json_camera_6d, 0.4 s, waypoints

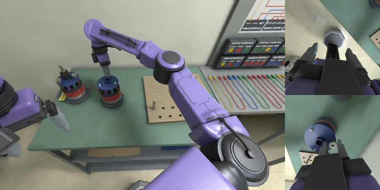R -191 -120 662, 0 67 75, -42 -68 61, 32. L -239 99 294, 0 66 75, 82 -42 37, 94. Base. Head -34 49. Camera 592, 0 -66 -75
{"right": {"position": [-0.191, -0.120, 0.662], "rotation": [-0.908, 0.313, -0.279, -0.419, -0.676, 0.606], "gripper": 0.032}, "left": {"position": [-0.239, 0.099, 0.294], "rotation": [-0.566, -0.619, 0.545, 0.825, -0.424, 0.374], "gripper": 0.094}, "base": [0.000, 0.000, 0.000], "head": [-0.600, 0.848]}

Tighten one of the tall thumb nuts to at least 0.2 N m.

{"right": {"position": [-0.191, -0.120, 0.662], "rotation": [-0.059, 0.749, -0.660, -0.998, -0.045, 0.038], "gripper": 0.032}, "left": {"position": [-0.239, 0.099, 0.294], "rotation": [-0.566, -0.619, 0.545, 0.825, -0.425, 0.374], "gripper": 0.094}, "base": [0.000, 0.000, 0.000], "head": [-0.600, 0.848]}
